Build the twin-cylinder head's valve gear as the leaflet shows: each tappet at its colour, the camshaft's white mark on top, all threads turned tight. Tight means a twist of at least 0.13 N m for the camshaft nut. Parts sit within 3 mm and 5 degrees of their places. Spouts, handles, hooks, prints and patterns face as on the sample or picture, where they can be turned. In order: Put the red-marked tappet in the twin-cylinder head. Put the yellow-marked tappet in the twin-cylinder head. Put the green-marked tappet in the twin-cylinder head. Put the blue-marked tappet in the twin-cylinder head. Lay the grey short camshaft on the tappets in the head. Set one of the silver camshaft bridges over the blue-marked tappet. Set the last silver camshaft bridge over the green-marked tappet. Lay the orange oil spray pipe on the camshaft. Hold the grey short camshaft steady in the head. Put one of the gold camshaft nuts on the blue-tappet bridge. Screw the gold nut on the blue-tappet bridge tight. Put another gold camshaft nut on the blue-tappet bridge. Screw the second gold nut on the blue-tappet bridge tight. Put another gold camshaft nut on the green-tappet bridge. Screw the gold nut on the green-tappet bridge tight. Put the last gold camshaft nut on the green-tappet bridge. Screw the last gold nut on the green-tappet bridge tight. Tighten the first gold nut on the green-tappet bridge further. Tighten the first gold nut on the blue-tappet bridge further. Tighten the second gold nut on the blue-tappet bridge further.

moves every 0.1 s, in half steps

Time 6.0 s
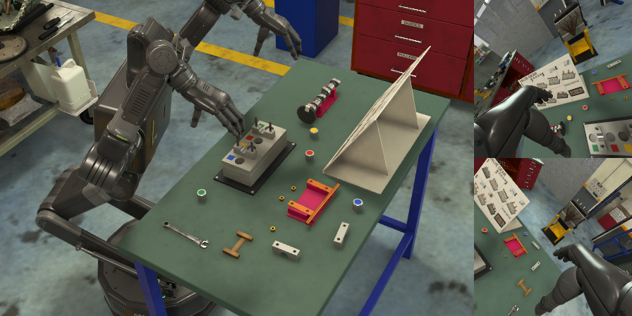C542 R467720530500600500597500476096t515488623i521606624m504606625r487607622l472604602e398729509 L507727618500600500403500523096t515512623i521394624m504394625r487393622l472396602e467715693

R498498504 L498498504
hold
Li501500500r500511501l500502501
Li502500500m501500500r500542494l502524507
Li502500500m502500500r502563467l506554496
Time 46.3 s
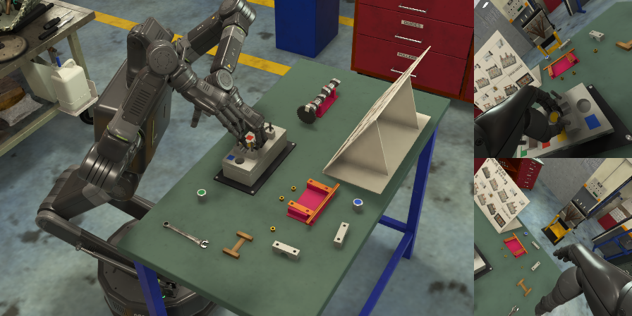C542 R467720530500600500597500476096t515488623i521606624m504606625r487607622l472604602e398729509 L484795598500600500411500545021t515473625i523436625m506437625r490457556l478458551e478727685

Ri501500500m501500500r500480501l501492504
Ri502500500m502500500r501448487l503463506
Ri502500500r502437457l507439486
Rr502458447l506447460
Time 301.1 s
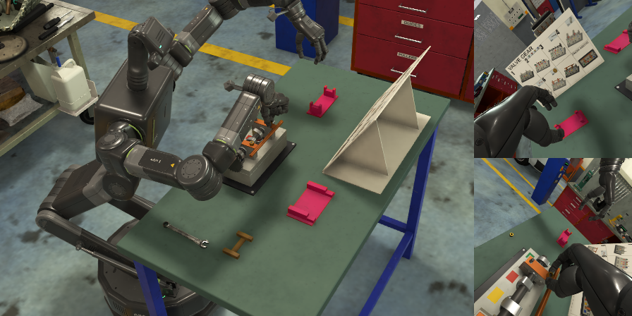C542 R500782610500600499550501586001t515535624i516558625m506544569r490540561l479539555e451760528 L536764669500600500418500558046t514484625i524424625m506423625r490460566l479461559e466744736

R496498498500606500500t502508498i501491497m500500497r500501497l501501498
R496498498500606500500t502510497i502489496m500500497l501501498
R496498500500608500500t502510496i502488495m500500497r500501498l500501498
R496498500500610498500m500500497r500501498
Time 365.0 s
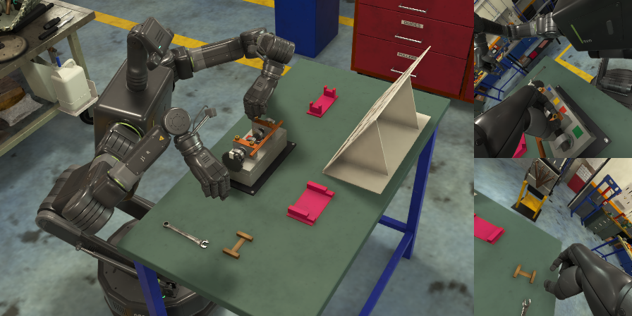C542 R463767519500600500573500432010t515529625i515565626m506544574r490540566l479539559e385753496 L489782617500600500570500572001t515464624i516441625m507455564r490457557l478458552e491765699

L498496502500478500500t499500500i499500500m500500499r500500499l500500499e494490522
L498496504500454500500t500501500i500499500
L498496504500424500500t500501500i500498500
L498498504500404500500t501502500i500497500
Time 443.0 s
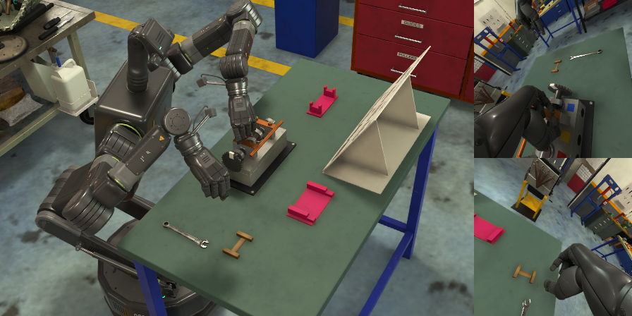C542 R463767519500600500573500432010t515529625i515565626m506544574r490540566l479539559e386753496 L475786594500600500487500599000t518464606i518442609m506456566r490460559l479460554e483737697

L498500502500546500500e521540492
L498500502500568500500m500500497l500499498
L498500502500574500500
L498500502500574500500i505522483m500499498r499499499l500499499e524554460
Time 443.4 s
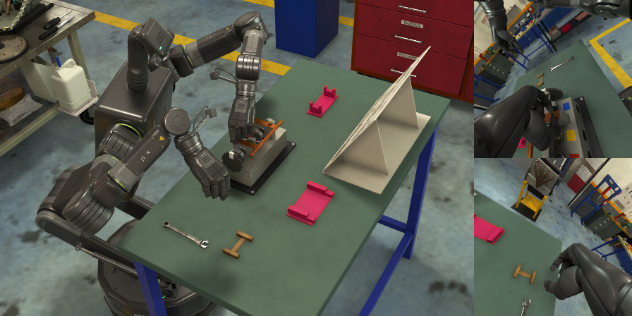C542 R463767519500600500573500432010t515529625i515565626m506544574r490540566l479539559e386753496 L475786594500600500533500594000t518464606i518442609m506456563r490459557l478459552e488748694

L498500502500576500500
L496500502500576500500
L496500502500576502500r500498499
L496500502500574500500e504524430
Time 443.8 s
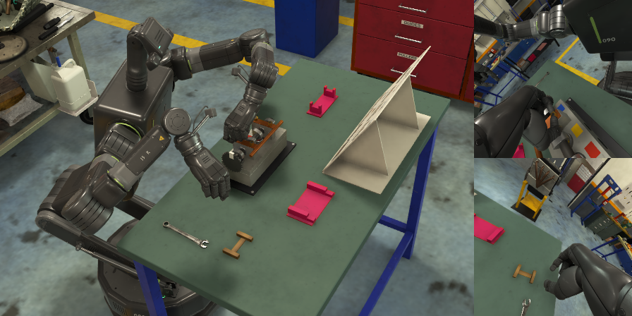C542 R463767519500600500573500432010t515529625i515565626m506544574r490540566l479539559e385752496 L475786594500600500578501563001t519464606i518442609m506455562r490457556l478458551e492757682

L496500504500574500500
L498498504500558500500
L498498504502530500500
L500498504500508498500
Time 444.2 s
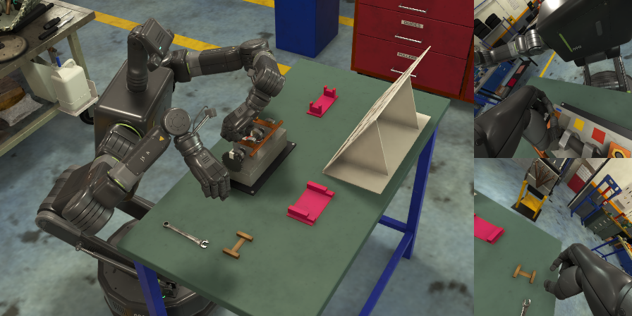C542 R463767519500600500573500432010t515529625i515565626m506544574r490540566l479539559e386752496 L475786593499600500594501534001t518464606i518442609m506455562r490457556l478458551e491760672

hold
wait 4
L500498504500500500500t501484490i504518487
Lt500494497i501507496
L500498504500502500500t500501500i500499500
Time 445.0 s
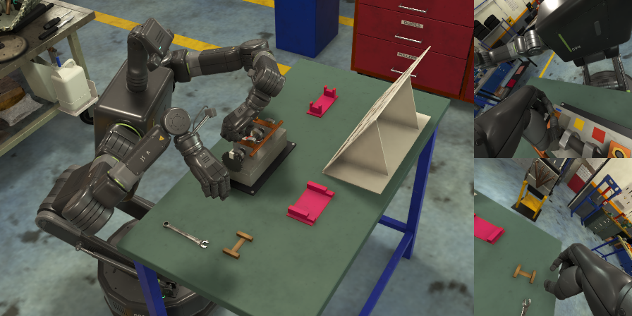C542 R463767519500600500573500432010t515529625i515565626m506544574r490540566l479539559e386752496 L475786593499600500594501533001t518464606i518442609m506455562r490457556l478458551e491760671

Lt500502500
L500498504500502498500t500503500i500498500
L498498504500502498500t500503501i500498500
L498498502500504500500t500505500i499494499m500501502r500501501l500501501
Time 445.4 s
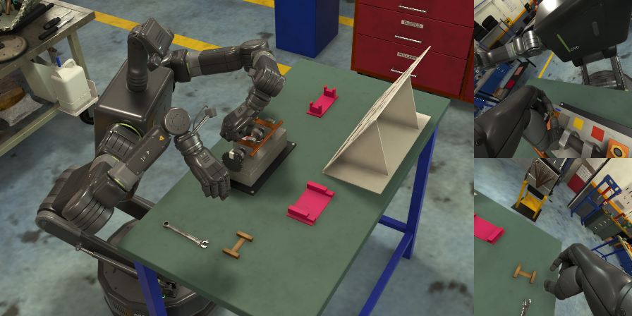C542 R463767519500600500573500432010t515529625i515565626m506544574r490540566l479539559e386752496 L475786594500600500595500531005t518467606i518439609m506455562r490457556l478458551e491760671

Lt500505501i499493499m500501506r500500503l500500503
Lt499504500i499496499r500501504l500501504
Lm500500506r500503505l501503504
Lm500500506r500502506l501503504
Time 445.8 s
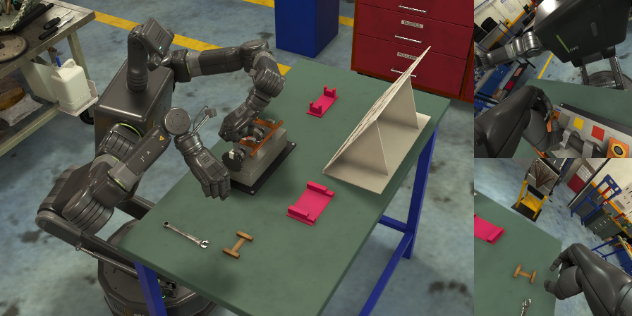C542 R463767519500600500573500432010t515529625i515565626m506544574r490540566l479539559e386752496 L475786594500600500595500530012t517472607i517433608m506456569r490458560l478460555e491760670

Lr500500504l501501503
L500498502500496500500m500500503r500499503l500500503e498490504
L500500504500476500500m500500502r500500502
L500498504500452498500
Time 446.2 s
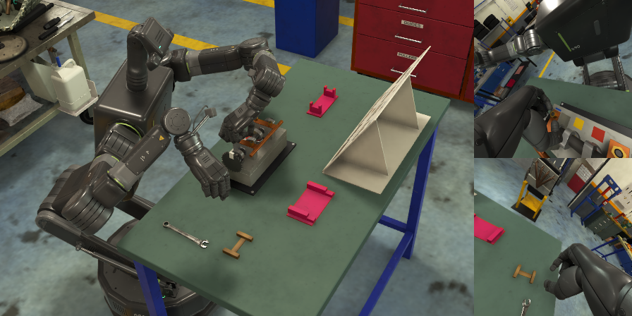C542 R463766519500600500573500432010t515529625i515565626m506544574r490540566l479539559e385752496 L475786593500600500593500537012t517472607i517434608m506456574r490459565l478461559e491759672

L501498506500428500500
L502496504500414500500e499476578
L500498504500408500500
L500498504498410500500e482448567
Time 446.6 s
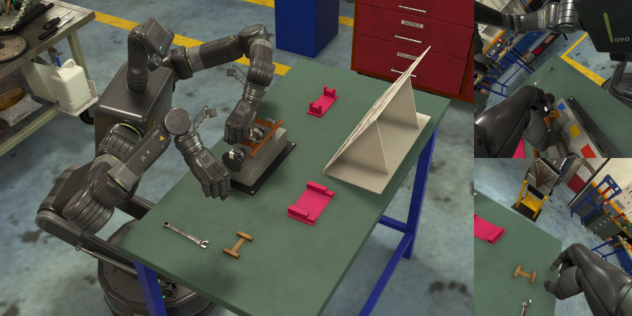C542 R463767519500600500573500432010t515529625i515565626m506544574r490540566l479539559e386753496 L475786594500600501557499582012t517472607i517434608m506456574r490459566l478461559e491754687

L498496504498420500500
L497496506498436500500
L498500504500464500500
L500498502500486500500
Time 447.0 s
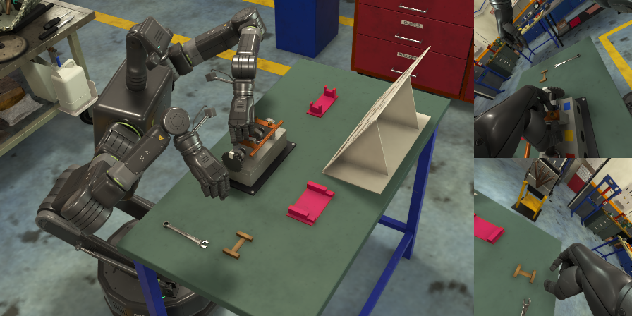C542 R463766519500600500573500432010t515529625i515565626m506544574r490540566l479539559e385752496 L475786594500600500515500599012t517472607i517434608m506456574r490459566l478461559e487745695

hold
hold
hold
hold
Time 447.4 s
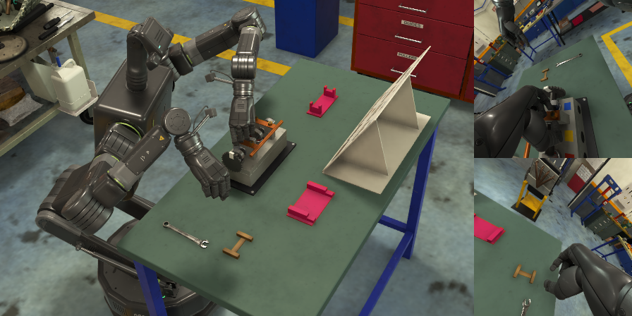C542 R463767519500600500573500432010t515529625i515565626m506544574r490540566l479539559e385752496 L475786594500600500514500599012t517472607i517434608m506456574r490459566l478461559e487744695

hold
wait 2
Lt500495500i500505500
hold
Li500505500
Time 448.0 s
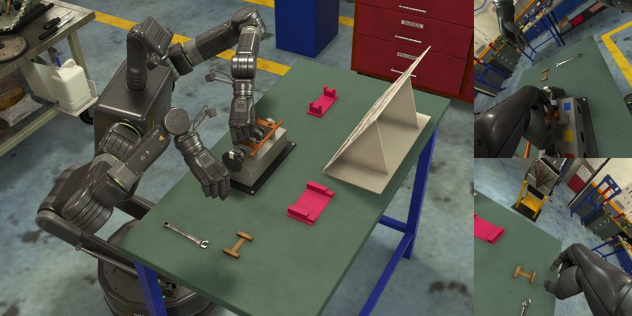C542 R463767519500600500573500432010t515529625i515565626m506544574r490540566l479539559e385752496 L475786594500600500514500599006t517468607i518438608m506456574r490459566l478461559e487744695

Li501505500
Li500505500
Lt500498500i500505500
Lt500497499i500500499
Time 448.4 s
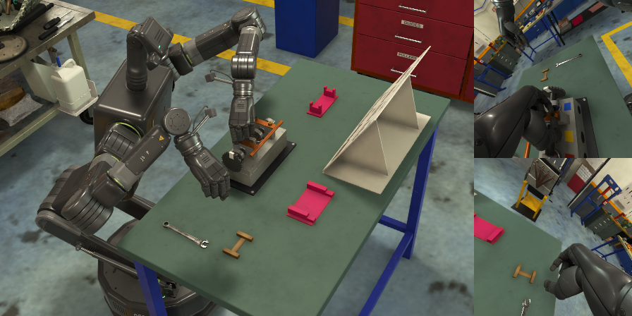C542 R463767519500600500573500432010t515529625i515565626m506544574r490540566l479539559e385752496 L475786594500600500514500599002t517466607i518441609m507456574r490459566l478461559e487744695

L498498504t500496499i500499499
Lt501498498i501505497
Lt502490494i503514493m500500497r500500498l501499498
Lt503482489i505521487r500500497
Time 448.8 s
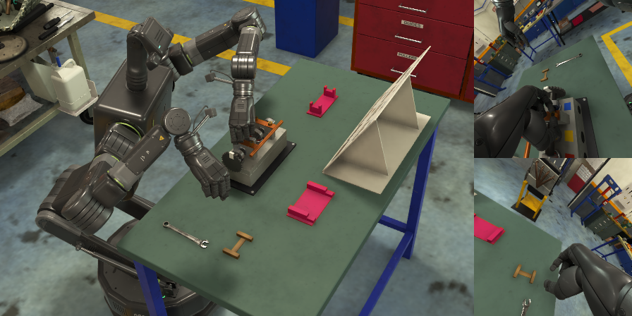C542 R463767519500600500573500432010t515529625i515565626m506544574r490540566l479539559e385752496 L476786594500600500514500599000t518464606i521442608m507456573r490459565l479461558e487744695

Lt503480487i504522484m500500497l501499497
Li502522484m500500497r500500497
Lt503479486m500500497r500500497l500500498
Lm500500497l500500498
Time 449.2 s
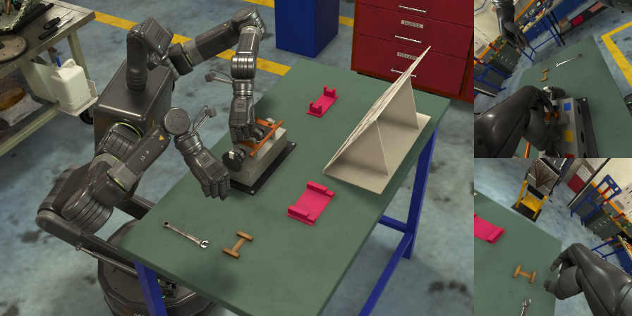C542 R463766519500600500573500432010t515529625i515565626m506544574r490540566l479539559e385752496 L475786594500600500514500599000t518464606i518442609m507456569r490459561l479460556e487744695

Li505523483m500500497r500500497l500500498
hold
Lm500500497r500499497l500499498
hold
Lm500500497r500499498l500499498
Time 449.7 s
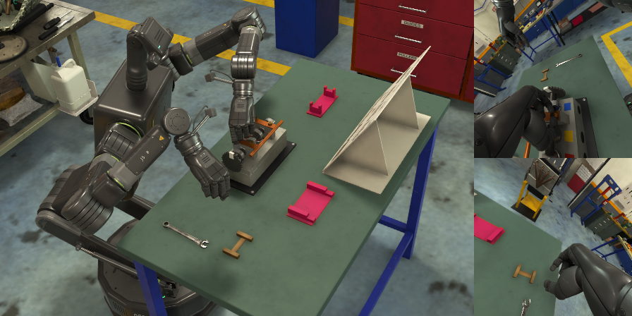C542 R463767519500600500573500432010t515529625i515565626m506544574r490540566l479539559e385752496 L475786594500600500514500599000t518464606i518442609m507456565r490459558l478459553e487744695

L498498504500514500500
L498498502500542500500
L498498502500564500500m500499499r499499499l500499499
L498498502500574500500e518544453
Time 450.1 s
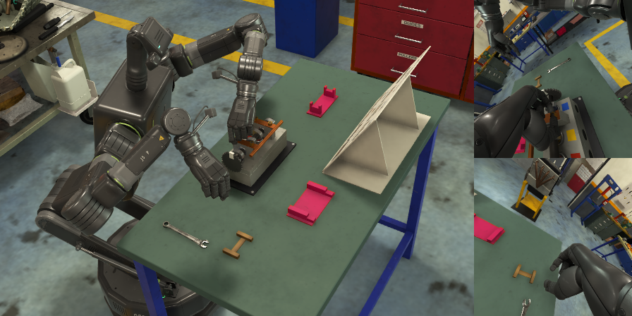C542 R463767519500600500573500432010t515529625i515565626m506544574r490540566l479539559e385752496 L475786594500600500539500592000t518464606i518442609m507456563r490458557l478459551e489751692

L498498502500574500500
L498498502500574500500
L498498502498574500500e504524434
L498498502498574500500
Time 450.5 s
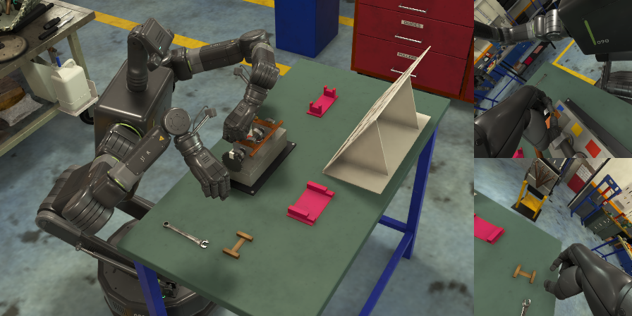C542 R463766519500600500573500432010t515529625i515565626m506544574r490540566l479539559e385752496 L475786594500600500581500558001t518464606i518442609m507455563r490458556l478458551e492757679

L498498504500572500500
L498498504500572500500
L498498504500560500500e487498441
L498498504500532500500
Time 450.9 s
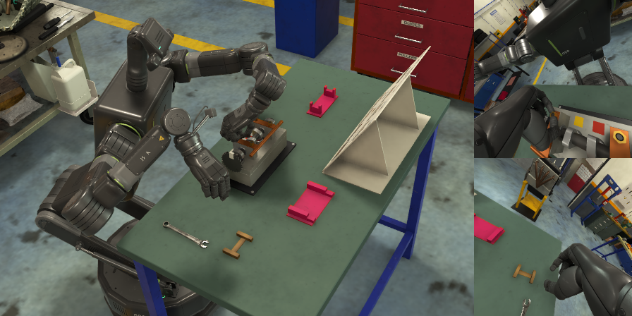C542 R463767519500600500573500432010t515529625i515565626m506544574r490540566l479539559e385752496 L475786594499600500599501513001t518464606i518442609m507455563r490458556l478458551e490760666

L498498504500510498500
hold
hold
Lt501488493i503514491
L500498504500502500500t500499499i500502499
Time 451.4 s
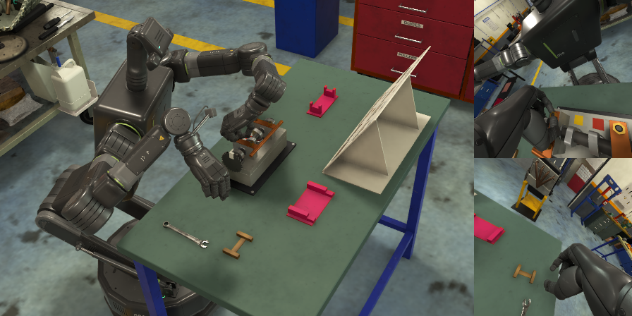C542 R463767519500600500573500432010t515529625i515565626m506544574r490540566l479539559e385752496 L474786594500600500600500508001t518464606i518442609m507455563r490458556l478458551e490759664

Lt500501500i500499500
L500498504500502498500t500502500i500498500
L500498504500502498500t500502500i500498500
L498498504500502500500t500503500i500498500
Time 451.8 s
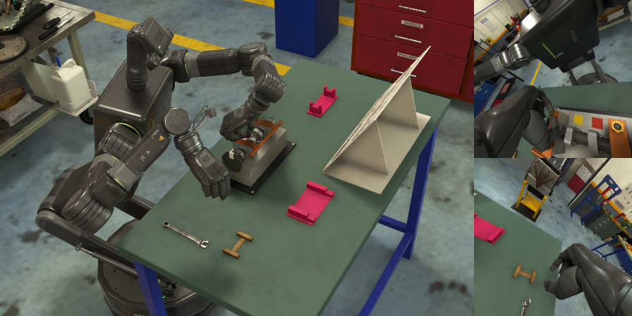C542 R463766519500600500573500432010t515529625i515565626m506544574r490540566l479539559e385752496 L475786594500600500600500506004t518466606i518439609m507455563r490458556l478458551e489759664

L498498502500502500500t500507500i499493499m500501504r500502502l500501501
L498498502498502500500t499505500m500502507r500502506l501502505
L498498502498502500500i500496499m500502508r500500505l500501503
Lt500501500i500500499m500500506r500500503l501502505
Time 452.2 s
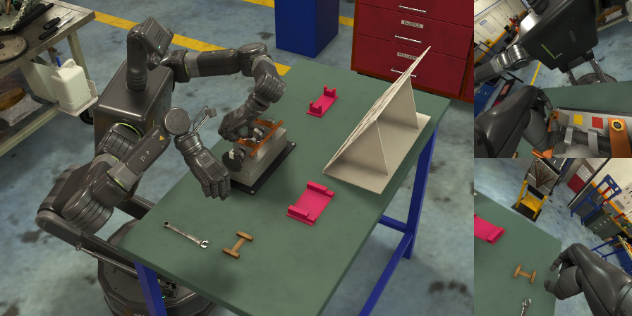C542 R463767519500600500573500432010t515529625i515565626m506544574r490540566l479539559e385752496 L475786594500600500600500504011t517472606i517433608m507457569r490459561l478460555e489759664

Lm500499504r500500502l500500503
Lm500499503r500500502l500500502
L498498502500496500500r500500502l500500502
L500498502500474500500r500500502
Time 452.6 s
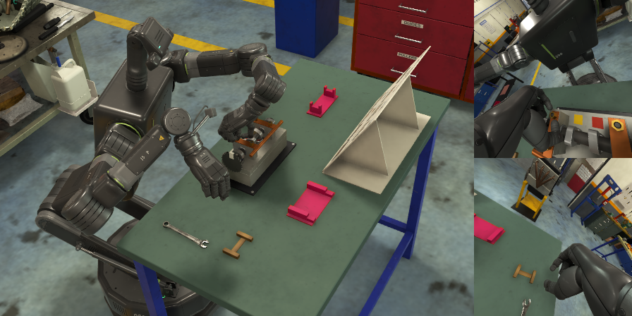C542 R463767519500600500573500432010t515529625i515565626m506544574r490540566l479539559e385752496 L474786594500600500600500505012t518472606i517434608m507456574r490459563l478460558e489759664

L502498504500446500500r500500502
L501498506500422500500r500500502l501500501e512490575
L499498506500408500500
L500496504500400500500
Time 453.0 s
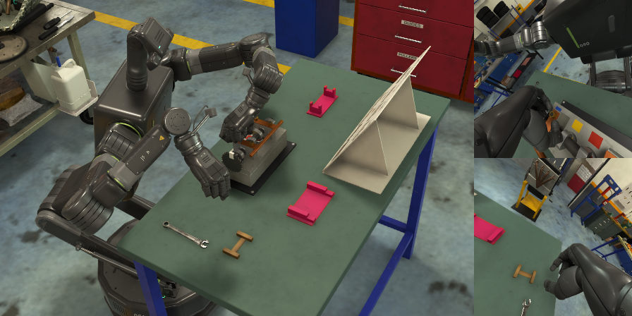C542 R463766519500600500573500432010t515529625i515565626m506544574r490540566l479539559e385752496 L475786594500600501584499554012t518472606i517434608m507456574r490459565l478460559e491757678

L500496502498400500500l500501500e493464584
L500496504498414500500
L500498504498432500500
L498498504498460500500
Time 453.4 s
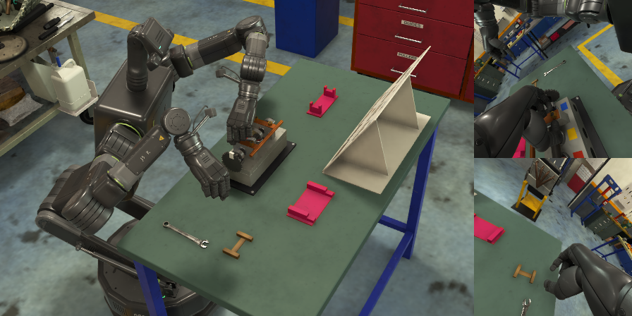C542 R463767519500600500573500432010t515529625i515565626m506544574r490540566l479539559e385752496 L475786594500600500537500593012t518472606i517434608m507456574r490459566l478461559e489750692

hold
hold
hold
Lt500495500i501505500
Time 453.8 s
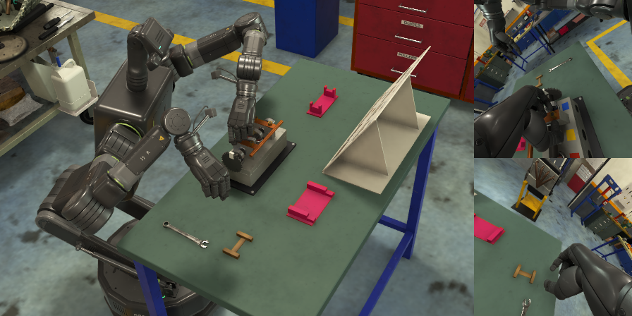C542 R463767519500600500573500432010t515529625i515565626m506544574r490540566l479539559e385752496 L475786594500600500530500595012t518472606i517434608m507456574r490459566l478461559e489749694

hold
Li501505500
Li500505500
Lt500499500i500505500
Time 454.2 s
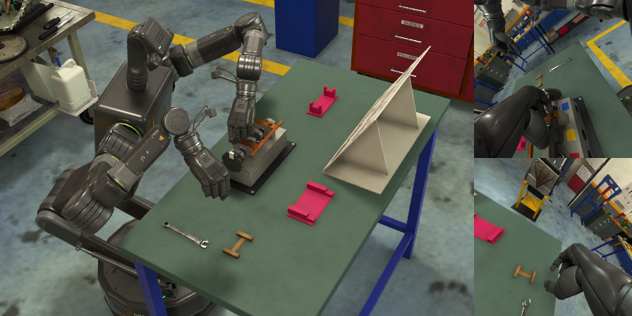C542 R463767519500600500573500432010t515529625i515565626m506544574r490540566l479539559e385752496 L475786594500600500531500595004t518467606i518439608m507456574r490459566l478461559e489749694

Lt500499500i499500500
Lt500497500i500499500
Lt500497500
Lt500497500
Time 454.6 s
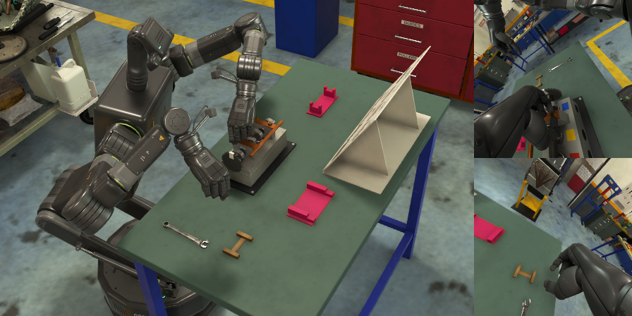C542 R463766519500600500573500432010t515529625i515565626m506544574r490540566l479539559e385752496 L475786595500600500531500595002t518464607i518439608m507456574r490459566l478461559e489749694

Lt500499500
Lt501494496i502509496m500500499r500500499l501499499
Lt502486490i504517490m500500497r500500497l501499498
Lt503480486i505521485l501499497
Lm500500497r500500497
Lt503479486i505521485m500500497r500500497l501500498
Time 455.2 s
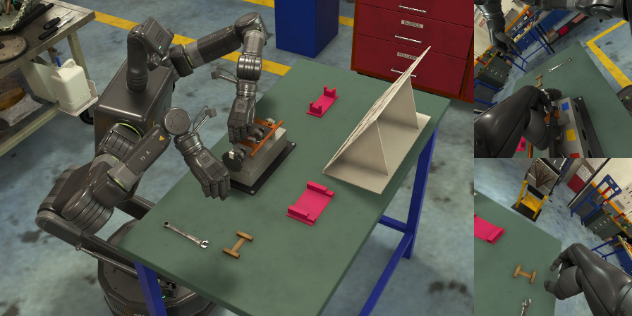C542 R463767519500600500573500432010t515529625i515565626m506544574r490540566l479539559e385752496 L475786594500600500531500595000t518463606i518441608m507456570r490459562l479460556e489749694

Lm500500497l500500498
Lm500500497r500500497l500500498
Lm500500497l500500498
hold
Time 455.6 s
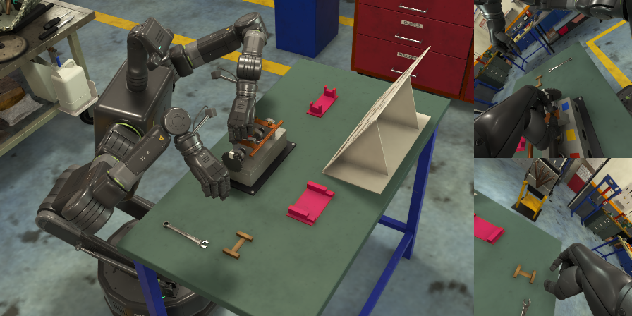C542 R463767519500600500573500432010t515529625i515565626m506544574r490540566l479539559e385752496 L475786594500600500531500595000t518463606i518441608m507456566r490459559l479460554e489749694

L498498502500510500500m500500497r500499497l500499498
L498498502500528500500e506512478
L498498502500542500500
L498498502500548500500m500499498r500499499l500499499
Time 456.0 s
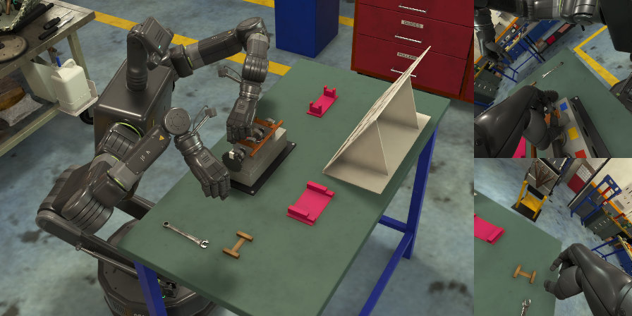C542 R463766519500600500573500432010t515529625i515565626m506544574r490540566l479539559e385752496 L475786594500600500550500586000t519463606i518441608m507456564r490459557l478459552e490751691

L496498502500538500500
L496498502500520500500
hold
hold
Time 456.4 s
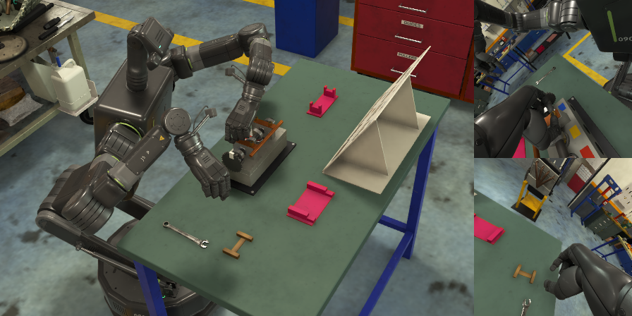C542 R463767519500600500573500432010t515529625i515565626m506544574r490540566l479539559e385752496 L475786594500600500561500579000t519463606i518441608m507455563r490458556l478458551e491755687

L496498502500530500500
L496498502500556500500e505518448
L496498502500546500500
hold
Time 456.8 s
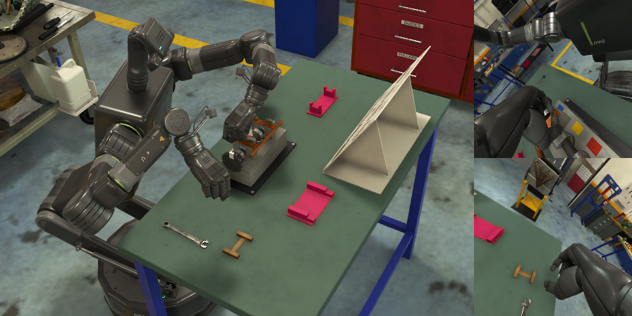C542 R463767519500600501573500432010t515529625i515565626m506544574r490540566l479539559e385752496 L475786594500600500580500560001t521464606i518441608m507455563r490458556l478458551e492757680

hold
hold
L495498506500502500500t499484490i504518489r500499499
Lt499494497i501507497r500499500
